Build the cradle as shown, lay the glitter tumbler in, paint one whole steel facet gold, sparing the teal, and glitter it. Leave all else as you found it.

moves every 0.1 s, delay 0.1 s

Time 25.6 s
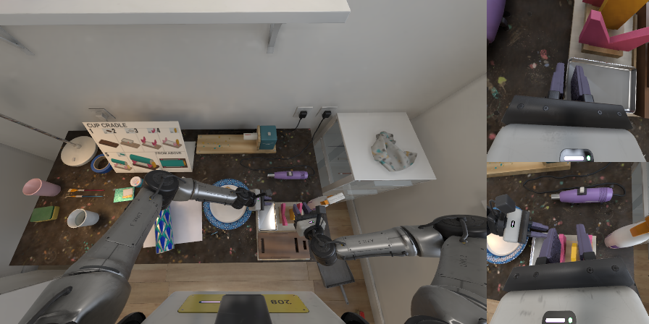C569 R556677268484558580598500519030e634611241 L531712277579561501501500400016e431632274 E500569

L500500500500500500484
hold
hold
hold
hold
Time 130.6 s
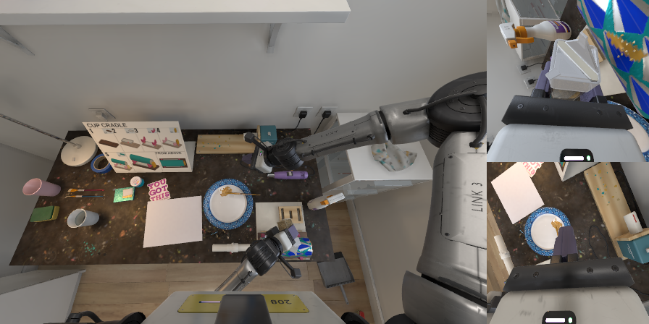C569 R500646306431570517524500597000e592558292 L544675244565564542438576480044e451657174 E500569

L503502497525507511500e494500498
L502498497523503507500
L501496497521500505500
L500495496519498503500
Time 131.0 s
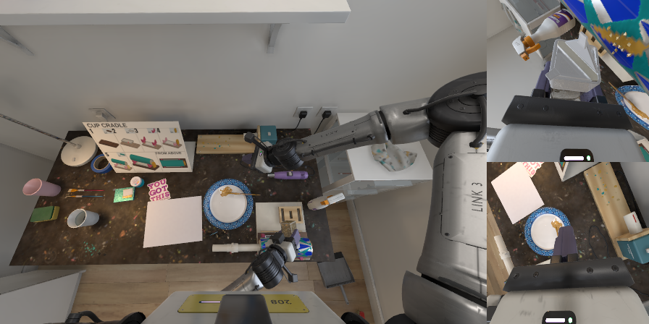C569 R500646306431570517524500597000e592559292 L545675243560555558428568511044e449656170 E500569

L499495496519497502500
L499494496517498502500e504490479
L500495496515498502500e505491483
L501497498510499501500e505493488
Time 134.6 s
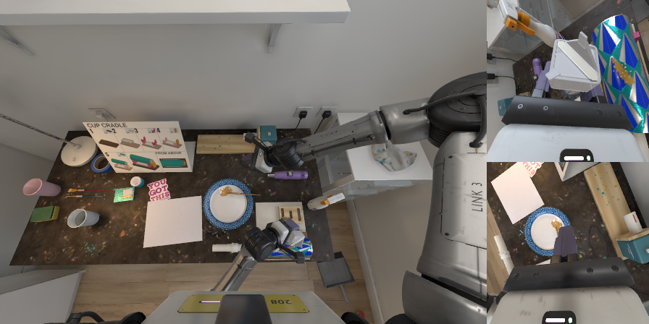C569 R500646306431570517524500597000e592559292 L545672246577560521470563428045e459656173 E500569

hold
hold
hold
L499501500504501502500
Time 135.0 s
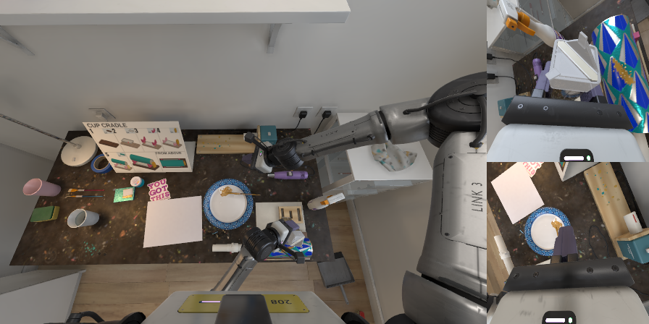C569 R500646306431570517524500597000e592559292 L545672246577560521470563428044e459656173 E500569

L499502499509503504500
L498504498516506508500
L497505497522509511500
L497505496527510514500
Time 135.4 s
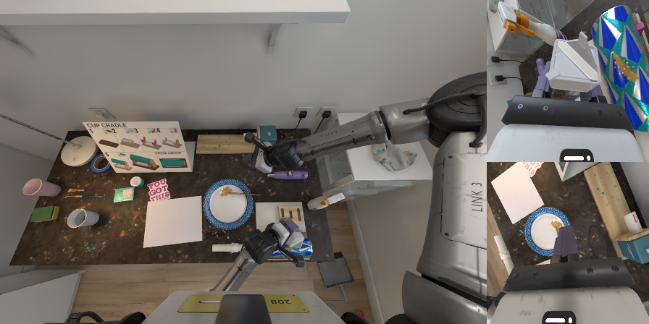C569 R500646306431570517524500597000e592559292 L545673245573563526461571441044e455657174 E500569

L497505496529511514500e483504505
L498505496529511514500e483504506
L497505497528511514500e484503504
L497503496527509513500e488501499
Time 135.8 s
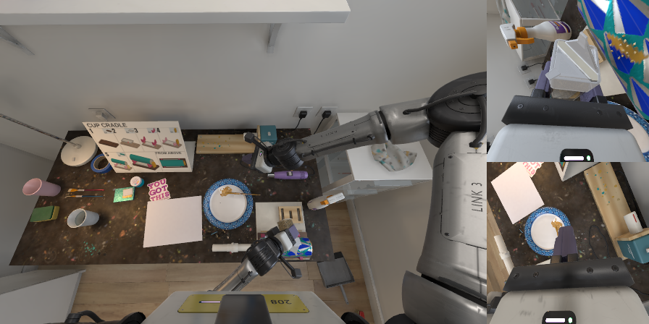C569 R500646306431570517524500597000e592559292 L544675244566563540441577475045e450658175 E500569

L498502496526506511500e490499495
L499499496523503508500e494497489
L499496496520500505500e498494483
L499495496519498503500e501492479
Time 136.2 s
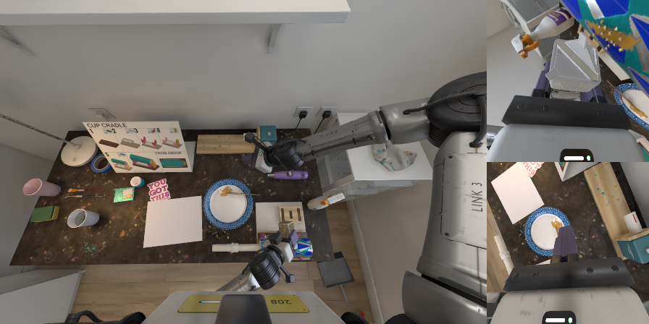C569 R500646306431570517524500597000e592559292 L543675242560555558428568511045e446657172 E500569

L499495495519497502500e503490477
L500494496517498502500e505490477
L500495497515498502500e507490480
L501496498510499501500e506492486
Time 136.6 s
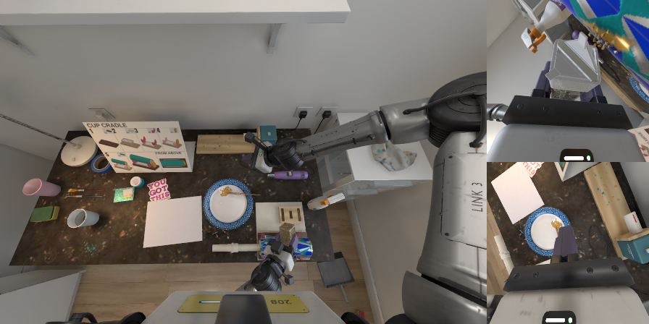C569 R500646306431570517524500597000e592559292 L543673240557542570425562524044e447654165 E500569

L502498498506500501500e504495492
L502499500503500500500
L501499501502499500500
L502499500502500500500
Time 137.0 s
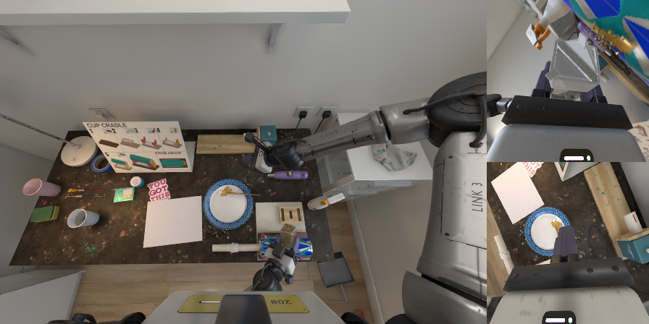C569 R500646306431570517524500597000e592559292 L543672240556535575424558530044e449652161 E500569

hold
L501500500501500500500
L501500501
L501500501497499499500
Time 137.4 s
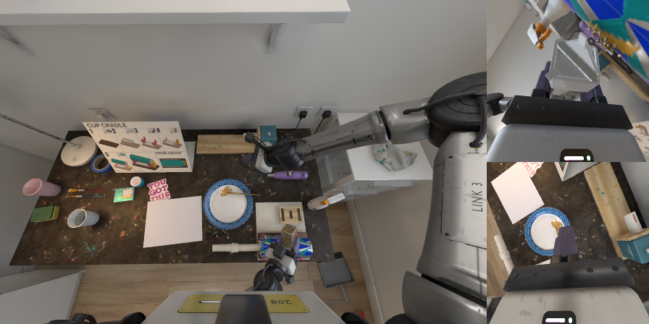C569 R500646306431570517524500597000e592559292 L544672240556534576424557531045e450652160 E500569

L500500502492499497500
L499500503485498493500
L499501504479497490500
L499500504475496488500e499507513
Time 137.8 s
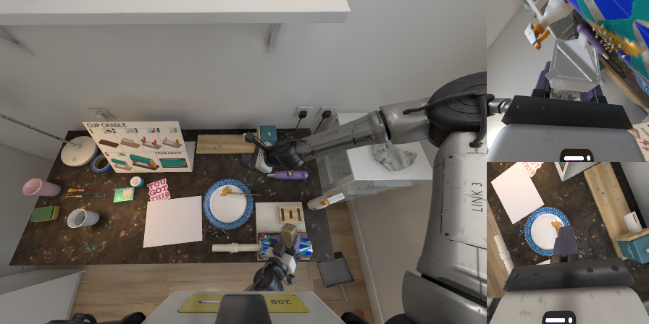C569 R500646306431570517524500597000e592559292 L544672241557541572428566520045e450653162 E500569

L499500504473496488500e499507515
L499500504473496488500e500506514
L499500504473496488500
L500500503473496488500
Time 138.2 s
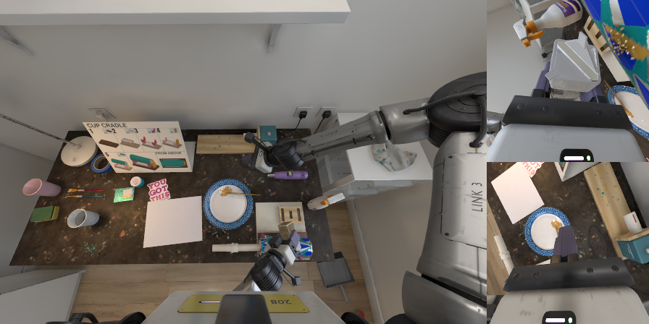C569 R500646306431570517524500597000e592559292 L543672242560554559438578492045e450655167 E500569

L499499503473496488500
L499499504473496488500
L499499504474496488500e504504511
L500499504474496488500
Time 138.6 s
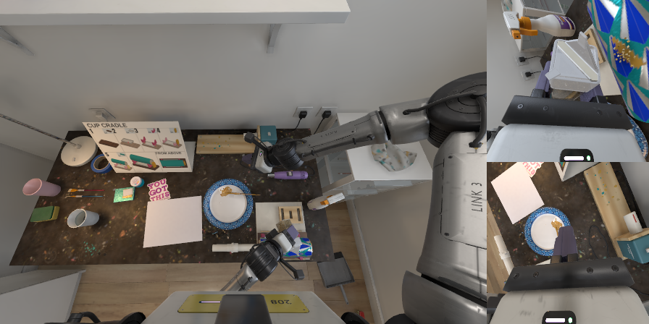C569 R500646306431570517524500597000e592559292 L543672244568562540454578458045e452656171 E500569

L500498503476496489500
L500498502482497491500
L500499501489499495500
L500500501495500498500
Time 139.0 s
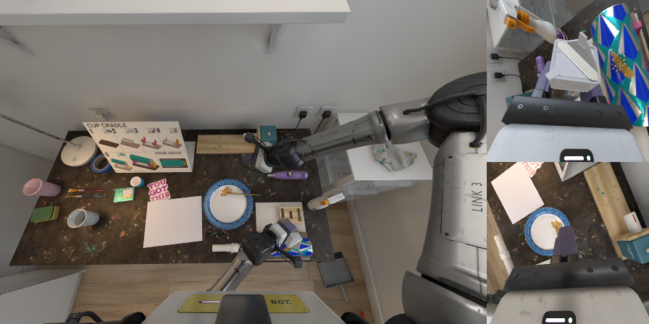C569 R500646306431570517524500597000e592559292 L543672245576560523469565430045e454657174 E500569

L500500501498500499500
hold
hold
hold
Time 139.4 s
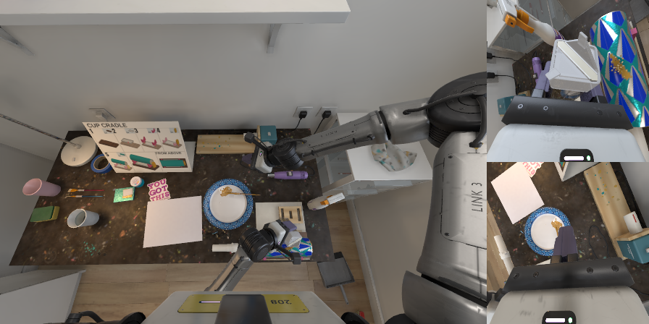C569 R500646306431570517524500597000e592559292 L543672245577560521470563428045e454657174 E500569

hold
hold
hold
hold
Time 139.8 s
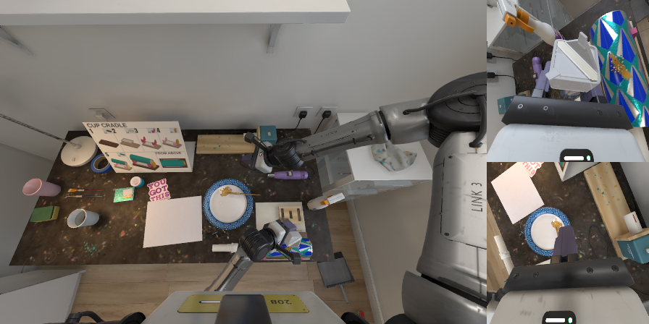C569 R500646306431570517524500597000e592559292 L543672245577560521470563429045e454657174 E500569

hold
hold
hold
hold
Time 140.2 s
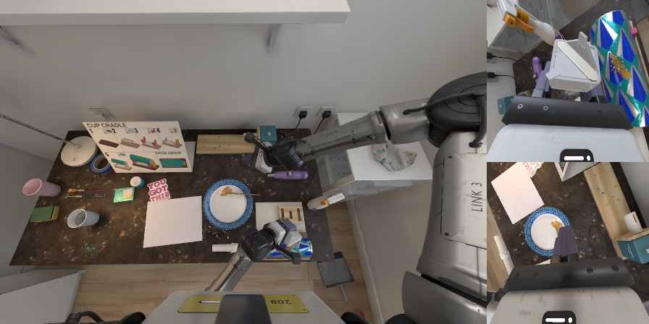C569 R500646306431570517524500597000e592559292 L543672245577560521470563429045e454657174 E500569

hold
hold
hold
hold
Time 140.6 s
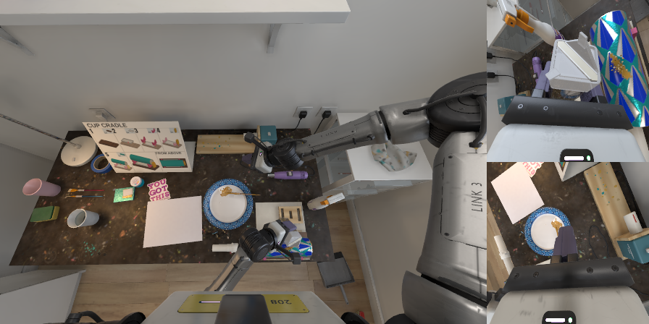C569 R500646306431570517524500597000e592559292 L543672245577560521470563429044e454657174 E500569

hold
hold
hold
hold
hold
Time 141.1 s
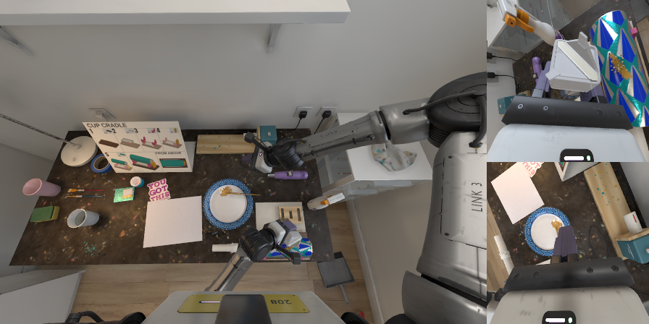C569 R500646306431570517524500597000e592559292 L543672245577560521470563429044e454657174 E500569

L500500499504501502500
L500501499509503504500
L501503498516506508500
L501505498522508511500
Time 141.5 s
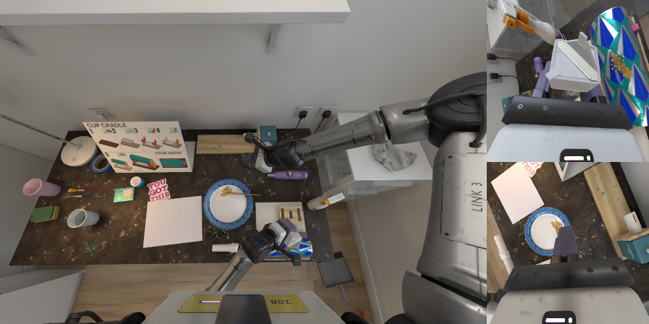C569 R500646306431570517524500597000e592559292 L543672245575561524466568435044e453658175 E500569

L502506497527510514500
L502506497529511515500e488504507
L502505497529511515500
L501505498528511514500
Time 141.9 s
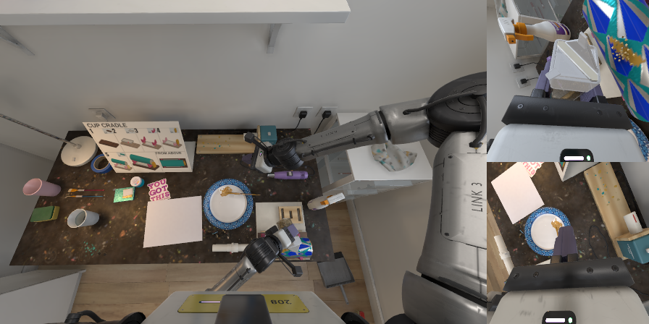C569 R500646306431570517524500597000e592559292 L544674244568564536446577465045e450658176 E500569

L501503497527509512500
L501501496525506511500
L501498496523503508500
L500496496520500505500e498496486
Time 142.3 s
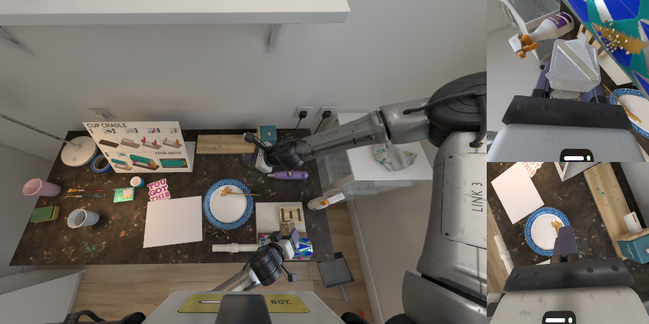C569 R500646306431570517524500597000e592558292 L544675243561558554429570505045e446658175 E500569

L499495496519498503500e499494483
L499494496519497502500
L500495496517498502500
L500495497515498502500
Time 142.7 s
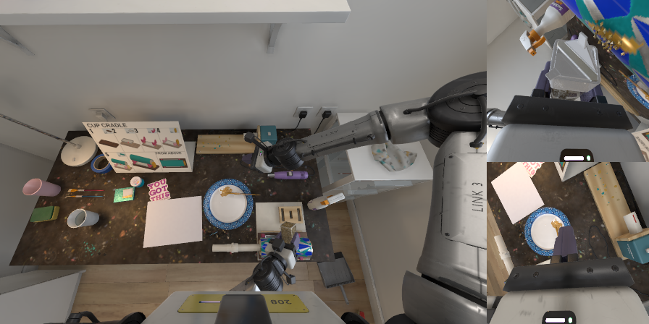C569 R500646306431570517524500597000e592558292 L544673241557544569425562522045e447655167 E500569

L501497498510499501500
L502498499506500500500
L502499500503500500500
L502499501502500500500
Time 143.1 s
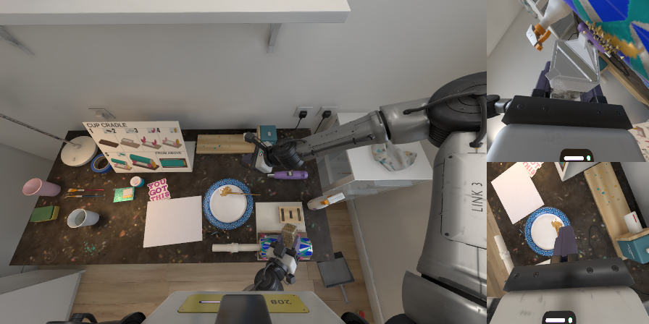C569 R500646306431570517524500597000e592558292 L544672240556536575424558529045e448654164 E500569

L502500500502500500500
hold
L501499500
hold
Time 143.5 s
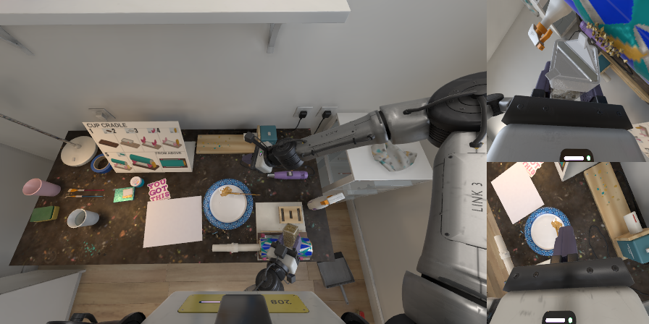C569 R500646306431570517524500597000e592558292 L545672240556533576424557531045e449654164 E500569

L501500501497499499500
L500500502492498497500
L499500503485498493500
L499500504479497490500
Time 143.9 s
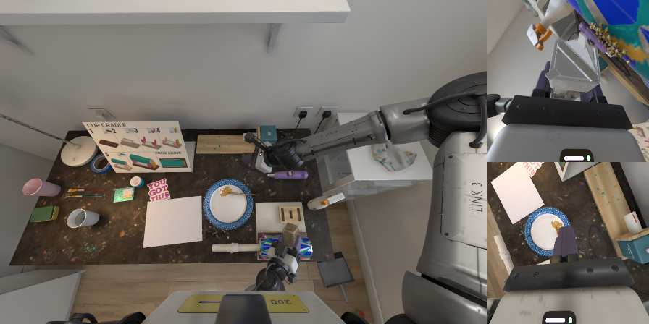C569 R500646306431570517524500597000e592558292 L545672241556536575425560527045e450654164 E500569

L498501504475496489500e500505512
L499501504474496488500
L499500504473496488500
L499500504473496488500
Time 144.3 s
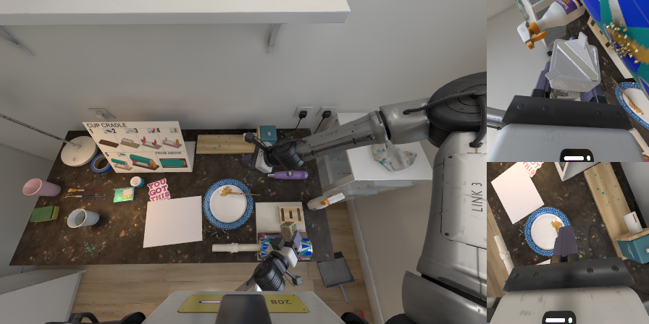C569 R500646306431570517524500597000e592559292 L545673242560552561437577496045e450656169 E500569

L500499503473496488500
L500500504473496487500e503505512
L500499504473496487500
L499499504474496488500
